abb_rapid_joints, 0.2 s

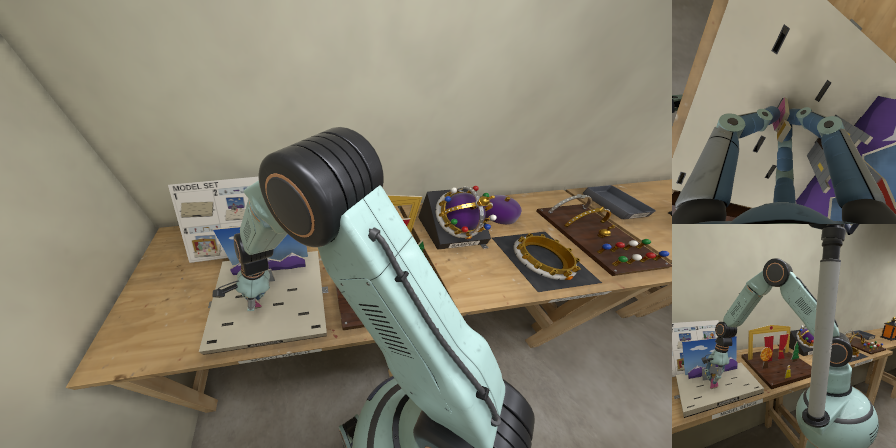R joints -27 35 107 21 26 23, 444 284 52, 5 24 -97, 97 -25 -1, 6, tips 0 -14 147, 8 6 146, -7 6 146. Torso joints 319. Base. Camera 44 178 700, 65 -28 -70, -39 -92 0
MoveAbsJ [-27.0,35.4,106.7,21.3,26.4,22.8], vmax, fine, tool0;
g_MoveTo 5.9;
Set_thumb [0.0,-14.0,146.9];
Set_index [7.6,5.8,146.3];
Set_middle [-7.2,5.8,146.2];
Set_torso [319.1];
Set_base [0.0,0.0,0.0];

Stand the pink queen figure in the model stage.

MoveAbsJ [-27.1,32.2,106.8,19.2,29.4,25.2], vmax, fine, tool0;
g_MoveTo 29.1;
Set_thumb [0.0,-25.9,146.3];
Set_index [18.6,11.4,146.8];
Set_middle [-18.9,11.6,146.4];
Set_base [-0.1,0.1,0.0];
